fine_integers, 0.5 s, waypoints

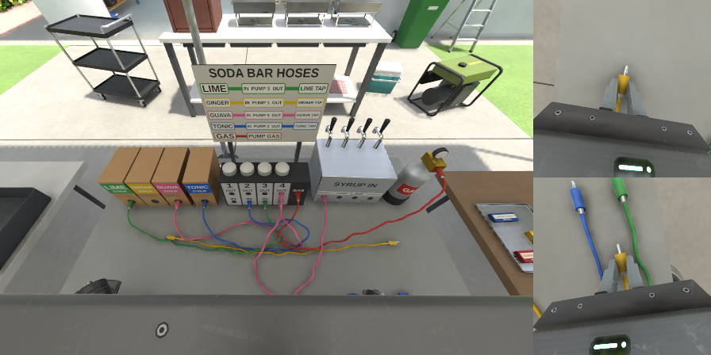R 137 -364 29, -1 -41 -91, -100 3 -1, 16. L 163 541 26, 1 41 -91, 100 -2 0, 16. Base. Head 0 54. Camera 123 1 823, 58 0 -81, 0 -100 0
13657,-36445,2890,19576,-20124,4311,1637,16347,54096,2558,-20075,-19703,-4341,1637,0,0,0,35,9479

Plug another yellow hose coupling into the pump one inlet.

16112,-33757,10681,23215,-19892,3427,36,17195,53028,6860,-22486,-17456,-4672,36,4,0,5,29,9475
